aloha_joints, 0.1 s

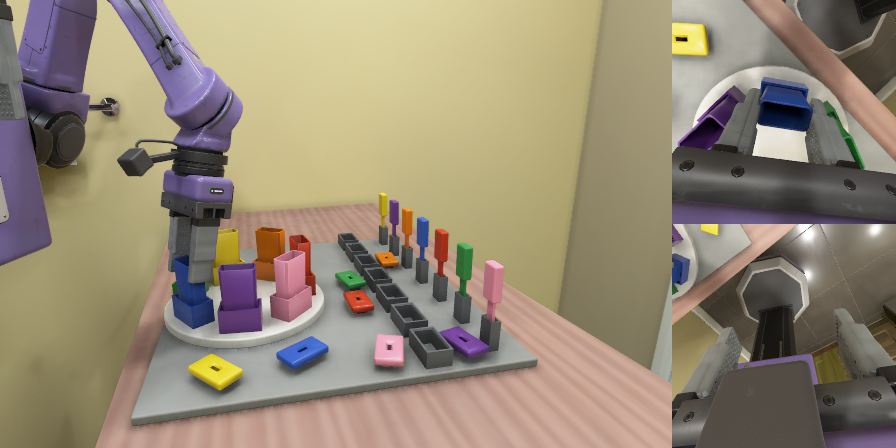R joints 152 44 70 116 100 117 -152, 334 -130 1177, 0 0 -100, 0 -100 0, 94. L joints 162 3 21 123 18 -52 84, 379 104 970, -12 -16 -98, -81 59 0, 45. Torso joints 720. Base. Camera 646 -385 1174, -14 95 -27, 99 14 -1
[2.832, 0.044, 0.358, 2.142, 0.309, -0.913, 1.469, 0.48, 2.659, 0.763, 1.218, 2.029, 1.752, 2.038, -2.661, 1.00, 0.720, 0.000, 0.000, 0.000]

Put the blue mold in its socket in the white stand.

[2.832, 0.043, 0.358, 2.143, 0.311, -0.911, 1.471, 0.41, 2.659, 0.763, 1.218, 2.028, 1.752, 2.038, -2.662, 1.00, 0.720, 0.000, 0.000, 0.000]
